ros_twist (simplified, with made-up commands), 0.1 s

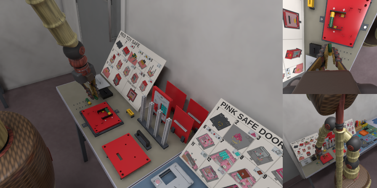R 479 166 873, 23 4 -97, -95 -24 -23, 13. Base. Camera 207 -564 1514, 48 60 -63, 81 -58 7

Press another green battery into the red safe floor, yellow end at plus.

twist: {linear: {x: 0.005, y: -0.213, z: 0.019}, angular: {x: 0.20, y: -0.39, z: -0.50}}
gripper: {position: 0.000}
cmd_vel: {linear: {x: 0.000, y: 0.000}, angular: {z: 0.00}}
